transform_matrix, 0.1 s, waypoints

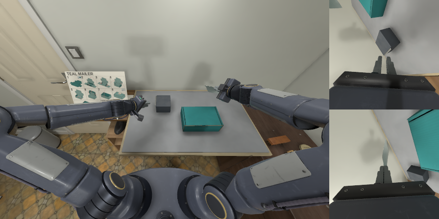R 552 -304 1171, 83 14 -54, -54 43 -72, 0. L 508 108 1086, 66 -47 -59, -26 60 -76, 12. Base. Head 0 50. Camera 49 -1 1587, 64 0 -77, 0 -100 0
right matrix: -0.126 -0.543 0.830 0.552 -0.893 0.426 0.143 -0.304 -0.431 -0.724 -0.539 1.171; gripper: 0.000
left matrix: -0.707 -0.257 0.659 0.508 -0.652 0.598 -0.466 0.108 -0.275 -0.759 -0.590 1.086; gripper: 0.012
base: 0.000 0.000 0.000
head: 0.000 0.879

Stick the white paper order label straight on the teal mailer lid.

right matrix: -0.210 -0.436 0.875 0.546 -0.830 0.552 0.076 -0.331 -0.516 -0.711 -0.478 1.182
left matrix: -0.821 0.006 0.571 0.522 -0.426 0.660 -0.619 0.055 -0.380 -0.751 -0.540 1.077
base: 0.000 0.000 0.001
